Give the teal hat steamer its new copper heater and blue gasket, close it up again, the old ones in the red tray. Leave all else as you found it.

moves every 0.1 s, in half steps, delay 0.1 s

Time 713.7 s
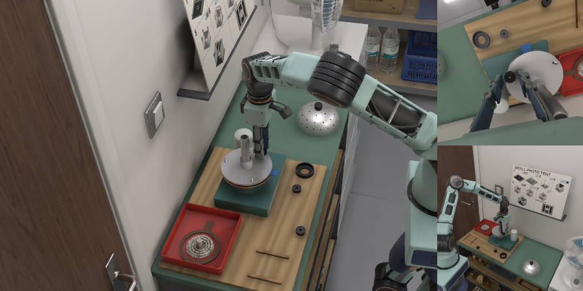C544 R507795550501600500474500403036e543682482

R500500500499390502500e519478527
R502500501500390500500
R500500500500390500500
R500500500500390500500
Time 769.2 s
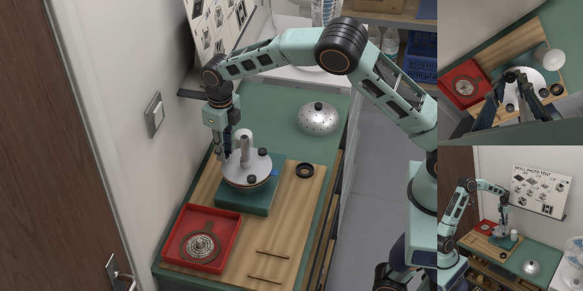C544 R481791544499600501555500584026e548679504

R500516500
R500514500e492506494
hold
hold
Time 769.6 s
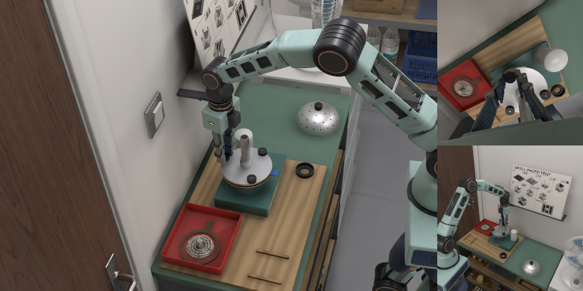C544 R481794545499600501555500584026e547680503

hold
R500506500
R500512500500508500500
R500510500500546500500
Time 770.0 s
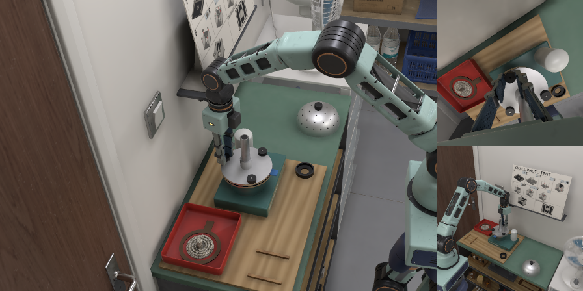C544 R481795544499600501555500583026e546681503

R500502500499588502500
R500502500497606500500
R500502500497610500500
R500502500497610500500
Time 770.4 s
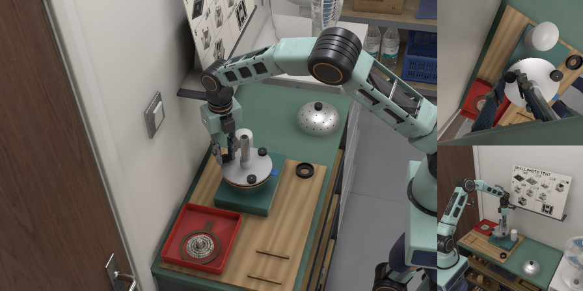C544 R481795544500600501594500533026e544682499

R500502500499608502500
R500502500499608502500
R500502500499610502500
R500502500499608502500
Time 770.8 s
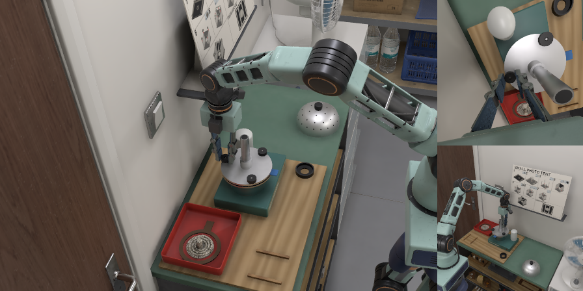C544 R481795545500600500588500453026e541685494

R500502500499610502500
R500502500499610502500
R500502500499608502500e484520468
R500502500497610500500
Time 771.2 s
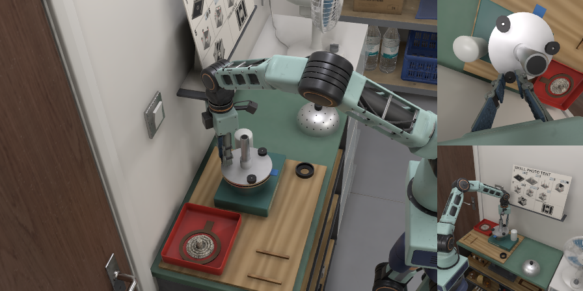C544 R481795545499600500524501403026e538688488

R500502500498610499500
R500502500497610500500
R500500500497600500500
R500500500497564500500
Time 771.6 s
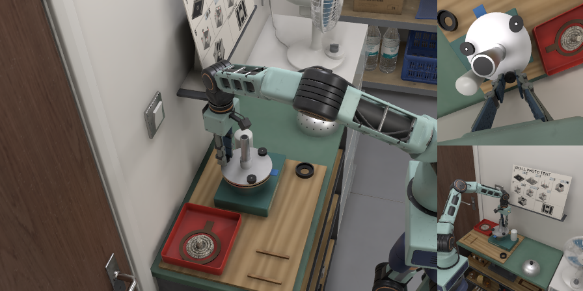C544 R481795545499600501445500416026e535692482

hold
hold
R500500500497500500500
hold
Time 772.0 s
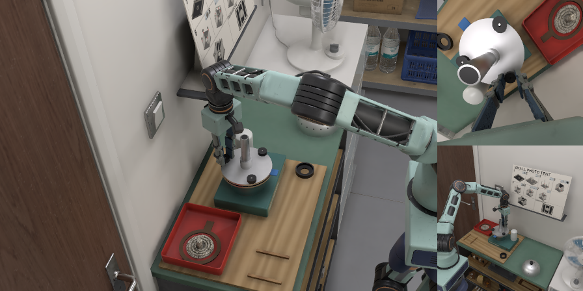C544 R481795545499600501431500428026e534694480

hold
R500500500500500500510
hold
R500500500499500502500
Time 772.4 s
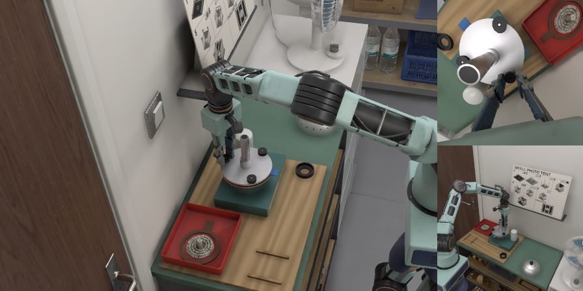C544 R481795545500600501431501428026e534694480

hold
R502502501500492500500
R500504500500452500500
R500504500502410501500
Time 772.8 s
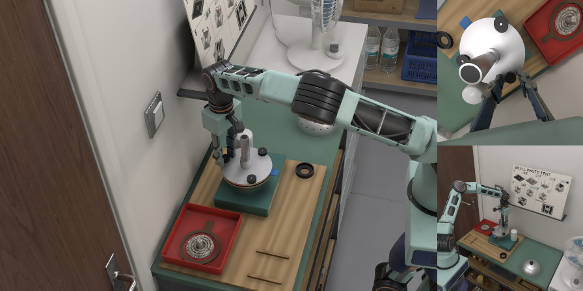C544 R481796545500600501436500423036e534694481

R500502500502390501500
R500500500503386500500e511484521
R497500500503384500500
R498500499501386498500
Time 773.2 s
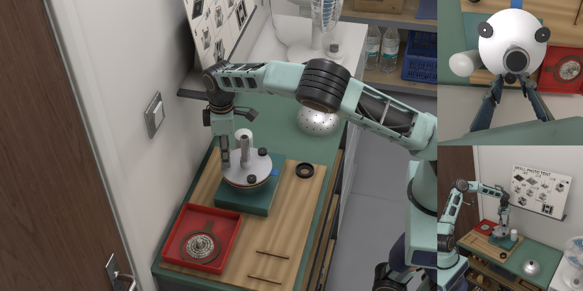C544 R481796545499600501513501401036e537690485

R500498500501386498500
R502500501502386501500
R501500498502386501500
R500500500503386500500
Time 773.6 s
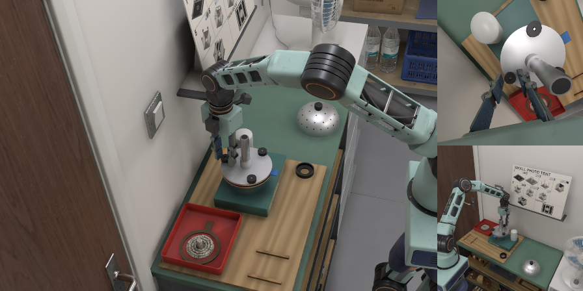C544 R481796545499600501584501445036e540686491

R500500500501386498500
R499500502501386498500
R502500501501388498500
R501500498500388500500
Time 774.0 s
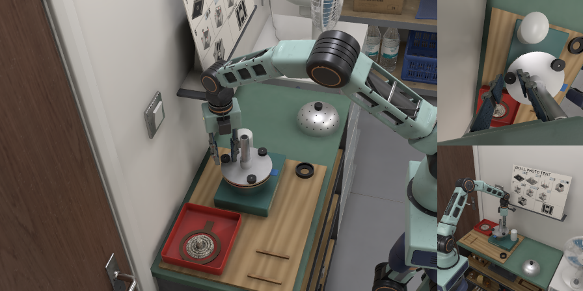C544 R481796545500600501596500528036e543683498

R500500500502386501500
R499500502503386500500
R500500500501386498500
R500500500501386498500e512496524
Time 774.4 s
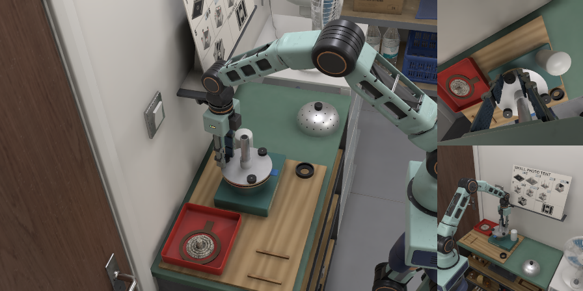C544 R481796544499600501541499591036e546681505

R502500501503386500500
R501500498501386498500
R500500500500388500500
R499500502500386500500
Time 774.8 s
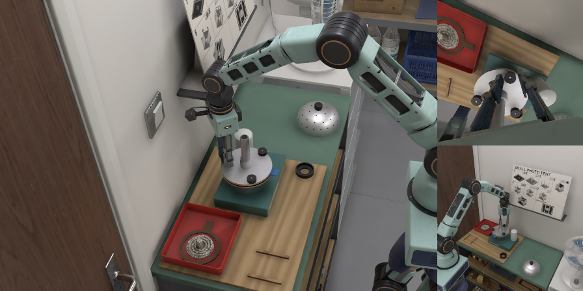C544 R481796544500600501457499590036e549681510

R500500500503386500500
R500500500503386500500
R500500500501386498500
R500500500501388498500
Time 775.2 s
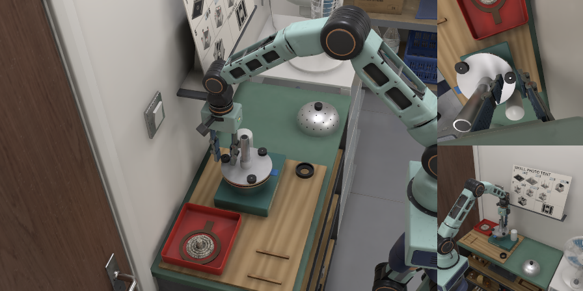C544 R481796544499600501403499525036e552681517

R500500500500386500500
R501500498500388500500
R500500500501388498500
R500502500503392500500
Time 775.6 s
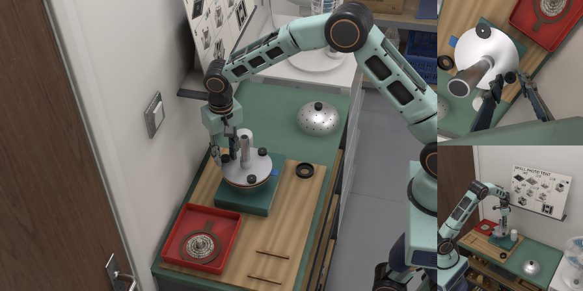C544 R481796544499600500418500443036e555682524

R500500500502410501500
R500500500500434500464
R500500500500466500500
hold
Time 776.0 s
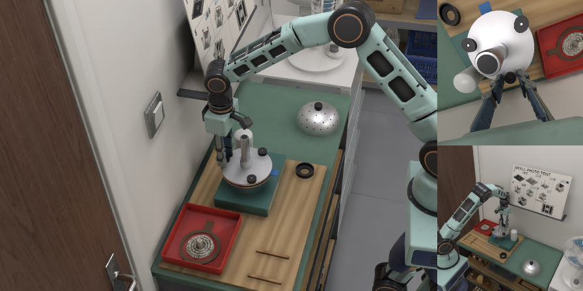C544 R481796544499600501464500407030e557684529

hold
hold
hold
R500500500500508500500
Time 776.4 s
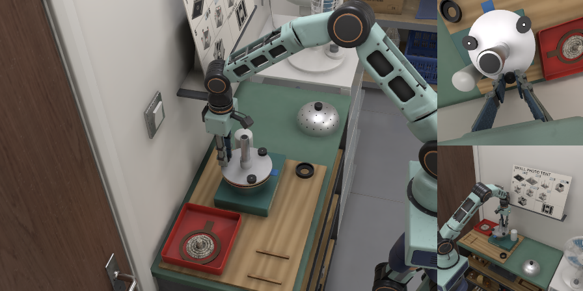C544 R481796544499600500466500406024e558684530

R500500500500550500500
R500500500498594499500
R500500500497614500500
R500500500497616500500
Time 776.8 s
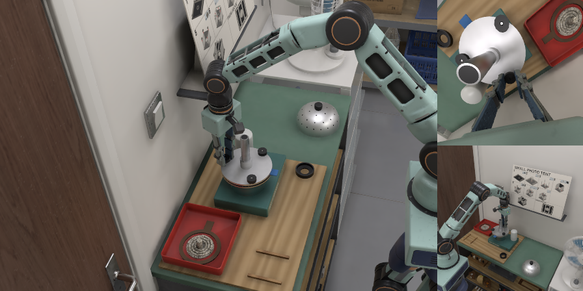C544 R481796544499600501427500432024e556683527

R500500500497618500500
R500500500498618503500
R500500500498618503500
R500500500498618503500
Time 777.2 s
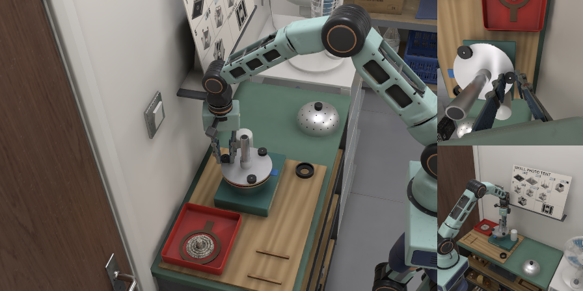C544 R481796544500600501401500515024e553681520

R500500500499618502500
R500500500499616502500
R500500500499616502500
R500500500499618502500
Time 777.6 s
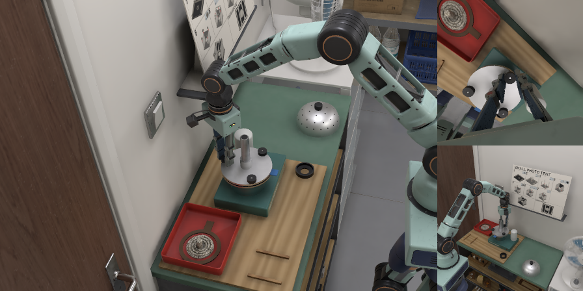C544 R481796544500600501440499580024e550681514

R500500500499618502500
R500500500498618503500
R500500500498618503500
R500500500499616502500
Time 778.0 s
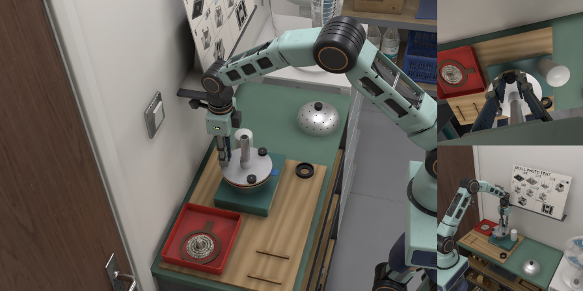C544 R481796544500600501525499597024e548681507

R500500500497616500500
R500500500497618500500
R500500500498618503500
R502500501498618503500
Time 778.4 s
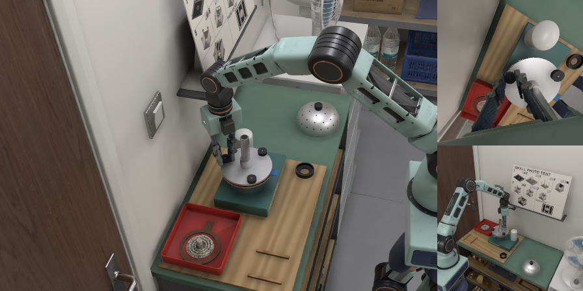C544 R481796544500600501595499530024e544682501

R502500501498616503500e484510468
R502500501498618503500
R502500501499616502500
R502500501499618502500
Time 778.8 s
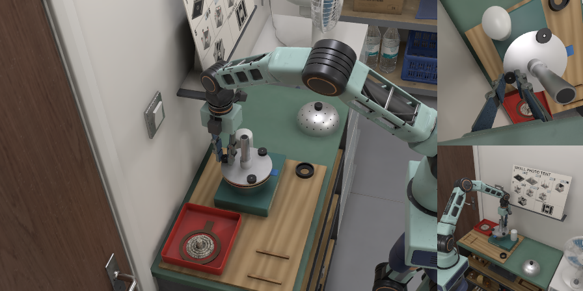C544 R481796544500600501583501445024e541685494

R502500501499616502500
R500500500497618500500
R500500500497618500500
R500500500497618500500
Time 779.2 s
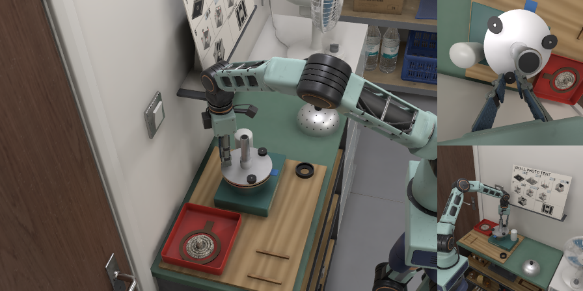C544 R481796545500600501510501400024e537689488

R502500501497618500500
R502500501497610500500e485524473
R500500500497568500500
R500500500499522502500
